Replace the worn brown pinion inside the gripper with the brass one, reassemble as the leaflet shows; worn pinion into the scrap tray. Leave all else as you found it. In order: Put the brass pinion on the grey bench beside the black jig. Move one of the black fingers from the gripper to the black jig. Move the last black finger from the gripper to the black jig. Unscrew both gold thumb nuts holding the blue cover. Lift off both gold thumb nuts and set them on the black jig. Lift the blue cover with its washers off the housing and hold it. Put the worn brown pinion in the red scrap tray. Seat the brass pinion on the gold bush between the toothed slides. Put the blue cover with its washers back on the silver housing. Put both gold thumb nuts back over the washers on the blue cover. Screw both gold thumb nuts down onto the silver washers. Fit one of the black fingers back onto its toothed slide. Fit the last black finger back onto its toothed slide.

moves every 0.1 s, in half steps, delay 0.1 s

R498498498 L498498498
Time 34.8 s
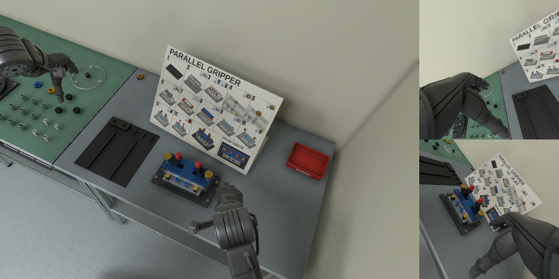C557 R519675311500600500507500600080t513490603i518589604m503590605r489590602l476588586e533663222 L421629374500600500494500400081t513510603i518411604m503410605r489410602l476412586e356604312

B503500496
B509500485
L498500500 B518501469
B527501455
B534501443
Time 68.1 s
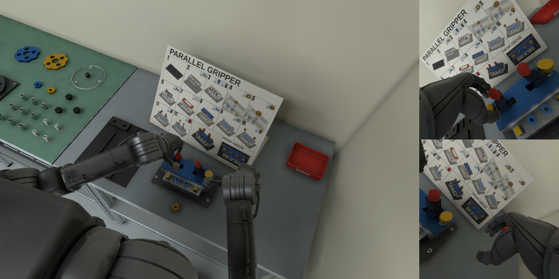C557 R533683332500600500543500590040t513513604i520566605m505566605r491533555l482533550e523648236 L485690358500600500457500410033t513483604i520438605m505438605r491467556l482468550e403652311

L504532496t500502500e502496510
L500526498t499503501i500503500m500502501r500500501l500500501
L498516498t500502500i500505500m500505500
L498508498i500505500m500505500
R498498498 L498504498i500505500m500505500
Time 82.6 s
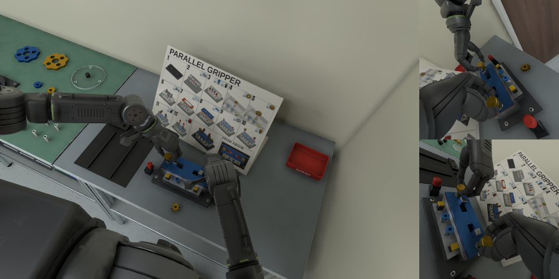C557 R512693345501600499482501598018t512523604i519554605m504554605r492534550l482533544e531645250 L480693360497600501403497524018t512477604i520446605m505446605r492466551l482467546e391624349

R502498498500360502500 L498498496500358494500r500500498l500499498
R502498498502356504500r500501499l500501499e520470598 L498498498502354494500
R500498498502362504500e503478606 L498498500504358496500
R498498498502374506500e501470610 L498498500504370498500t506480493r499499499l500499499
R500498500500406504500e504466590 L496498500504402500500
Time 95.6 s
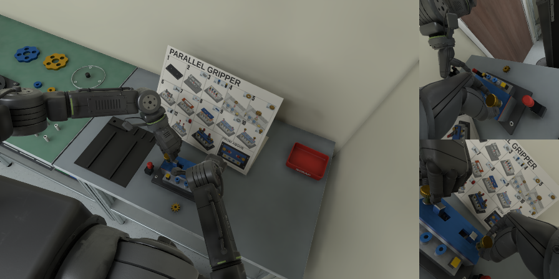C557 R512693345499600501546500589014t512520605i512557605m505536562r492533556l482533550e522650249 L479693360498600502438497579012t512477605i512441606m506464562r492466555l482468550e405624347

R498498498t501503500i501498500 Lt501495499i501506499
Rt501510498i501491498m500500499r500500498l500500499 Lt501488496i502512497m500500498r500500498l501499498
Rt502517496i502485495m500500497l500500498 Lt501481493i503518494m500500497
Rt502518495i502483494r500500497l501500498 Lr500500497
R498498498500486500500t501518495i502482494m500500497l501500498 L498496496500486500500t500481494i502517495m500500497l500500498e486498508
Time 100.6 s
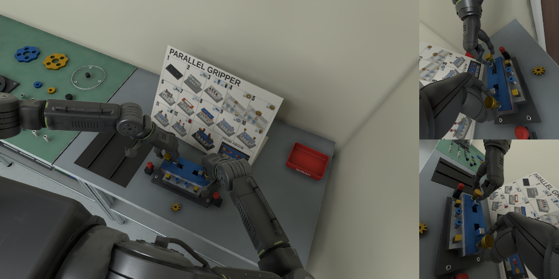C557 R512693344498600501466498594018t512518604i513561605m505537556r492533551l482533546e545633254 L479693359494600501401494510015t510480604i513441605m505464558r492467552l482467547e389627347

R506494500498662498500i500496500m500500506 L500492502494656490500t502494500i500505500
R506494498496650498500i500495500 L500492498492644490500i500501500
R504496496496608498500t500499500i500495500 L500492496492602492500t500496500
Rt500501500i499499500 L500494494t500496499i501508499
Rt501509498i501493498m500500499r500501499 Lt500489496i502514496m500499498r500499498l500500498
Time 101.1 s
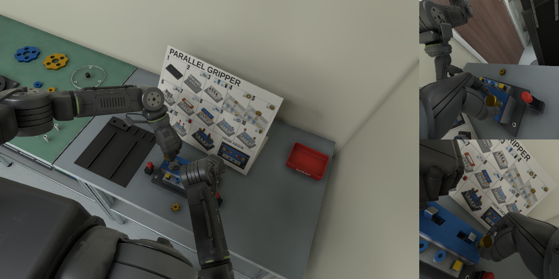C557 R512693345499600500555501584014t512520605i513556606m505536562r492533556l482533550e516653250 L479693360500600501447500585012t513477605i513440606m505464562r491466555l482467550e409623346

Rt502516496i502487496m500500497r500500497l500500498 Lt501482494i503520494m500500497r500500497l501500498
Rt502519494i502483494l501500498 L500496496500502500500t501481493
Ri502483494m500500497 Li502516495m500500497r500500498l501500498
Rt502518495i503482494m500500497r500500498l501501498 Lt501481494r500500498
Ri503482494r500500498 L498496496m500500497r500500498l500500498
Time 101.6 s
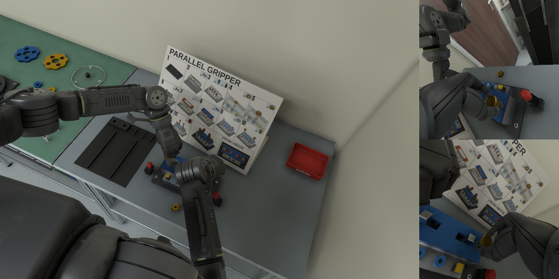C557 R512693345500600500560500580011t512523604i513555605m505537559r492533553l483533548e512655251 L479693360500600500452501588010t514477604i513444605m505464558r491466552l482467547e412622345

Rm500500497r500500498l500500498
Rr500500498l500500498 Lm500500498r500500498l500500498
R498498498500466500500 L498498498502466500500m500500498r500499498
R498498498500418500500m500500498r500500498l500500498 L498498498502418502500
R498498498500376500500e648426488 L498496498500376500500m500499498r500499498l500499498e372522519
R498498498500354502500 L498496498500354498500
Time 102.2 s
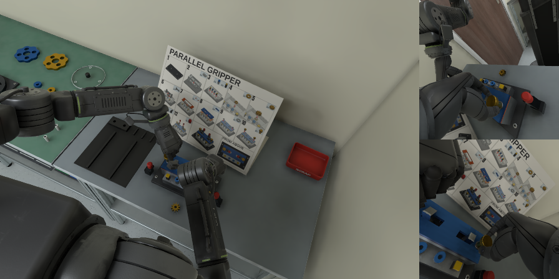C557 R512693345500600499548500588011t513523604i512555605m505537555r492533550l482534545e516653250 L479693360499600501439499580010t514477605i513444605m505464554r492466549l482467545e407623346

R498498496500350502500m500501499r500501499l500501499 L498496498498350496500e388520499
R500496496500354504500 L498496496498354494500
R502496496500356504500 L498496494498356492500
R504496498500354504500e550442579 L498494496500350492500r500499499l500499500
R502496498500348504500r499501499l500501499 L498494498502344494500
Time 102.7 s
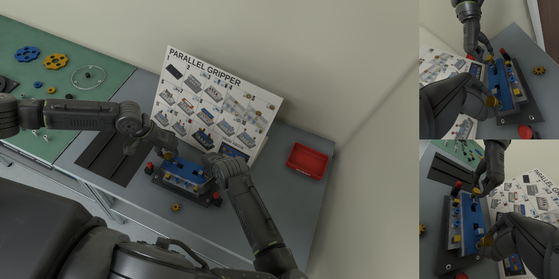C557 R512693345502600499453502588011t512523604i512555605m506538553r492534548l482534543e544634256 L479693360497600500400497494011t513476604i513444605m505463553r492465548l482466543e387628346

R500496498502342506500 L498494502504338496500
R498496498502358508500t500511497i502489497e485482612 L498494502504354498500t502489497i501511497
R500494498502408508500t499502500i500498500r501499501l500499501 L498494502504406498500t500498500i500502500
R500496500502476506500t499499500i500501500 L498496502502474500500t499501500i500499500
R498498498502552504500t499498500i500501500 L496496500500550504500t500501500
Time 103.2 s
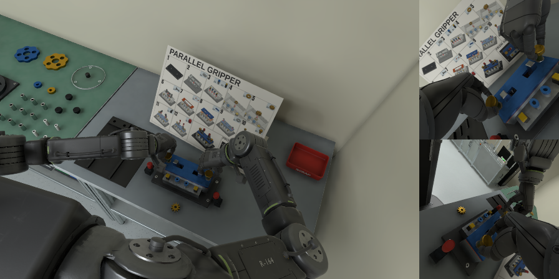C557 R512693345500600500401500513012t513523605i512557605m506538553r492535547l482535543e545629274 L480692360500600499447499415012t511477605i513443605m505463553r492465547l481465543e392644329

R498498498502606504500t499497500i500501500 L496498498498604506500t500501500i500498500e460446569
R498498498502634504500t500497500i500501500 L496498498498634506500t500501499i500497500
R496496498504646506500t500497500i500502500e510508402 L496500500498646504500t500502499i500497500
R492496498506650506500i500502499e474542401 L494498502498650502500t500503500i500499500m500501502r500501502l500501502
R490494500506652504500e430580408 L494496506498652500500t501502500m500500505r500501503
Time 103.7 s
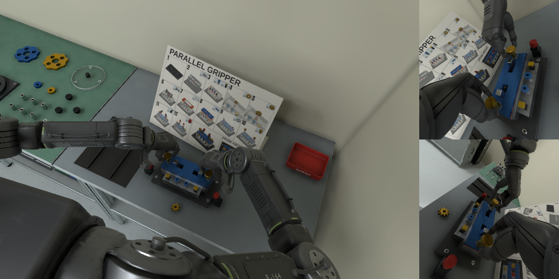C557 R513693344500600500425500566017t513519605i512560606m506538553r492534548l482534544e549628262 L480693359495600499409495459016t511480604i513440605m505463553r492465547l481465543e387635340

R494492502506656500500i500500499m500500502r500500501l500500501 L496494508498654496500m500500505r500502504l501502505
R500490502502660498500t500505500i500496500m500499509r499500507l501499507 L498494506496656492500t501496500i500505500m500500507r500501507l501502506
R506492500500664498500t500506500 L498494500492658490500t501495500i501507500
R506492496498650498500t500506500 L498496492490642490500l500500502
Rt500500499i500496500l500500501 Lt500496500i500502499e600476486
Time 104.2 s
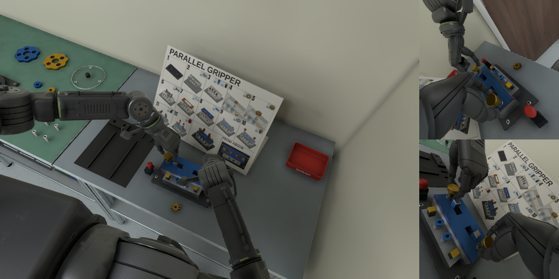C557 R512693345499600501517500599015t512520605i512558605m506536560r492534554l482533549e529647249 L479693361496600503419495558014t512479604i512440606m505464561r492467554l482468550e399624348

R500496496498534498500i500496500 L500494494494528494500t500497500i501501499
R500498500500456498500t501506499i501496499 L498496498498454498500t500495499i501507499e452498515
R498498500500400498500t502513497i502490497m500500498r500500498l500500498 L498498498500400500500t501488497i502514497m500500498r500500498l500500498
R498496496500372498500t502520495i503484495m500500497 L498496496500372500500t501482494i503520494m500500497l501500498
R500496496502364500500r500500498l501500498 L496496496500364498500r500500497
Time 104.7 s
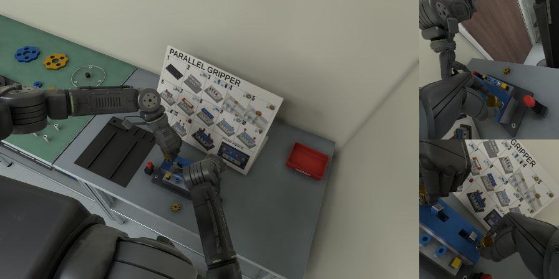C557 R512693345500600499534501594012t513522604i513556605m506537561r492534555l482533550e522650249 L480693360499600501429499570011t513477605i513443605m505463561r492466555l482467549e403623348

R502496498502366502500m500500497r500500498l501500498 L496496496498364496500i502519494m500500497l501499498
R504496498500368504500i502484495r500500498 L498496494498368494500t504483495r500500498
R504496498500366502500m500500497r500500498l500500498 L500496494498364494500m500500497r500500498l500500498
R504496500500360502500r500500498l500500498 L500494496500356494500
R504496500502352504500 L500494498502348494500m500500498r500500498l500500498
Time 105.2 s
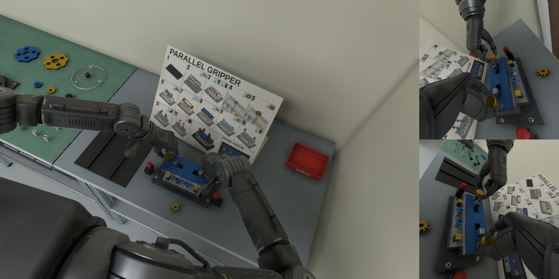C557 R512693344501600498446502584010t514524604i513556605m506537557r492534551l483533547e545632257 L479693360497600500401497487010t511476604i512444605m505463557r492466551l483467546e387626348

R502494500502346506500t499517494m500500498r500500498l500500498 L500494500504342496500m500500498r500500498e542590413
R500494500502372506500t498509498i501492498m500500499r500500499l500500499e484488604 L498494500504368496500t503492498i502510498m500500499r500500499
R500494502502422506500t499499500i500499500m500500501r500500501l500500501 L498494500504420498500t499500500i500501500m500500501r500500501l500500501
R498496502502494504500t499498500i500501500 L498496500502492500500t499501500i500499500
R498496500502564504500t499498500m500500501 L498496498500562502500t500501500i500499500
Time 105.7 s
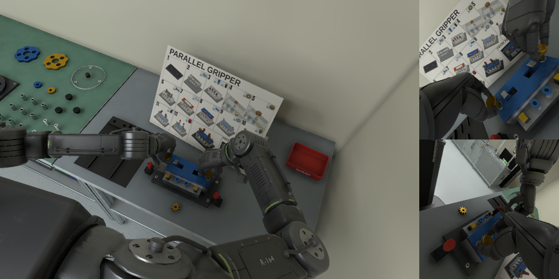C557 R513693344500600500401500512011t515524604i512557605m506537555r492534550l482533545e546628274 L480692360500600499448499414011t511477604i513443606m505463555r492467550l482467545e391641334

R498498498502614504500t499498500i500501500 L498498498498612504500t501502500i500498500
R498498496504638506500t500497500i500501500 L496498498496638504500t500502500i500497500
R496496498506646506500t500498500e504510402 L496496500498646502500t500503500i500497500
R492494498506644506500e472542407 L496494504498644500500
R490494500506644504500e432578416 L498494508498642496500t501502500i500500499m500500503r500500502l500500501
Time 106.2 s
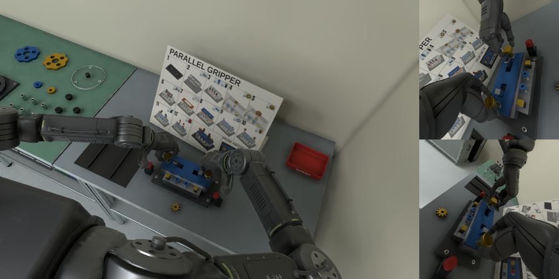C557 R513693344500600500428500569016t515520604i512560605m506537556r492534551l482533546e549628261 L479693359495600499407494463016t511480605i512439606m505463556r492467551l482467546e387631344

R494494502504646500500 L498492508498642494500m500500505r500499503l500501503
R500494502502652498500t498503500i500497500m499500506r500500505l500500504 L500492504496646492500t502495500i501506500m500500506r500500504l500501504
R504492500500656498500t498505500i500495500 L500494500494650490500t501494500i501505500
R506494496498650498500t498502500i500495500m500500505 L500492496492644490500i501505500
R504494496498610498500t499500500i500495500 L500492494492604490500t500496500i500500499
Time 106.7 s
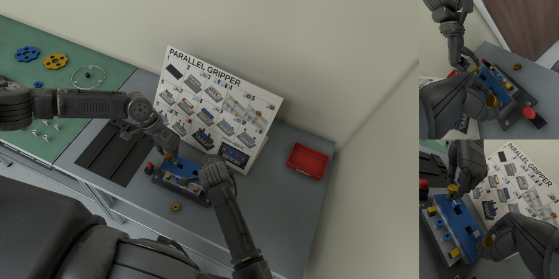C557 R512693345499600501516499599013t513521605i512558605m505536560r492533555l482533549e530646249 L479693360495600502418495557014t512478605i512440606m505463562r492467555l482468549e399622349

R502496498498564498500t501505499i501495499 L500494494494560494500t500499500i500502500
Rt502512497i502490497m500500498r500500498l500500499 Lt501492498i501508499m500500499r500499499l501499499
R498498496t503519494i503484494m500500497l501500498 Lt501485495i502515496m500500497r500500498l501500498
R498498496500504498500t503520494i502483494r500500497 Lt501481494i502517495r500500497l501500498
Rm500500497l501500498 Lm500500497l500500498
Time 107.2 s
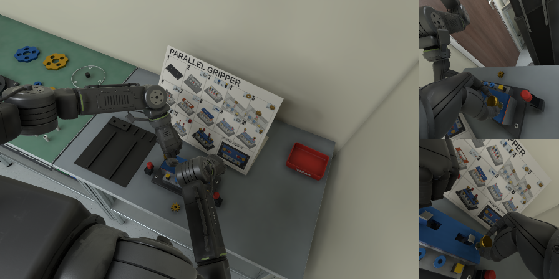C557 R512693345500600500560500580011t512522604i514555605m505536560r492534554l482533549e514654251 L479692360501600499451501587011t514477605i513444605m506463561r492466554l482467549e412621346

Rr500500498l500500498 Lt500480493i502516495m500500497r500500498l500500498
R500498498500490500500m500500497r500500498l500500498 L498498498500490500500r500500498l500500498
R500498498500446500500r500500498l500500498 L498498498502446500500i503516495m500500497r500500498
R500498498500400500500 L498498498502400502500t501481494r500500498l500499498e393514521
R498498498500370500500m500500497r500500498l500501498 L498498498500370500500
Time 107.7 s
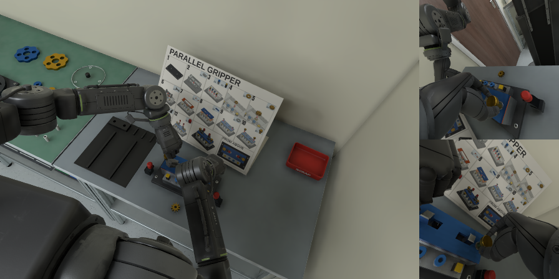C557 R512693345500600500555500584011t513522604i512555605m506536556r492533551l482533546e516653251 L479692360500600500446500584010t513476604i513444605m506463557r492467551l482467546e410622347

R498498498500360500500 L498498498498360498500m500500498r499499498l500499498
R500496498500362502500 L498498498498362496500
R502496496500366502500m500501499r500501498l500501499 L498496496498366494500e428520490
R504496498500368504500 L498496494498366494500m500499498r500499499l500499499
R504496498500360504500 L500496496500358494500
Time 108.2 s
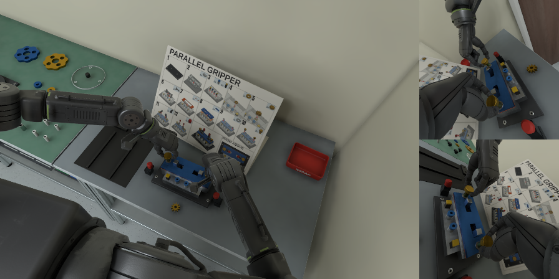C557 R512693345501600499468501595010t513523604i512555605m506537553r492534549l482534544e542636254 L479692360497600500401497510010t512476604i514444605m506463554r491466548l482466544e389623350

R502496498500350504500 L500496498502348494500
R500496498502342504500r499501499l500500499 L500496502504338496500t506482494r500499499
R498494498502358506500t500511497i502489497r500501500 L498494502506356498500t504489497i501511497e554576419
R498494500502410506500t499501500i500498500r500500501l500500501 Lt500498500i500502500r500500501
R498496500502476506500t499499500i500501500r500499500l500500501e497496522 L498496500502474500500t499501500i500499500r500501501
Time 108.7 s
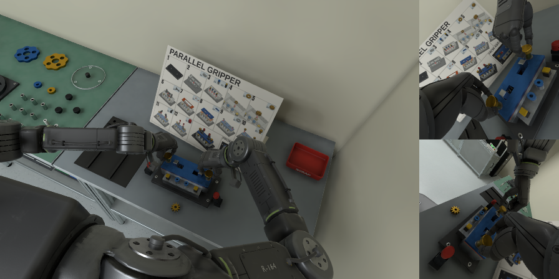C557 R512693345502600500403502526011t514523604i512556605m506537553r492535547l482535543e546629271 L480692360500600498436498423011t511476604i514443605m506462552r492464547l482465543e389640335

R498498498502552506500t499498500 L498498500500550504500t499501500i500498500
R498498496502604506500t499498500i500501500 L496498500496604506500t500501500i500498500
R498498498504636506500t500497500i500501500 L496498500496634506500t500501500i500497500
R496496498506646506500i500502500e506508400 L496498500496646504500t500502499i500498500
R494496498506648506500e472542401 L496496502498648502500i500499500m500500501
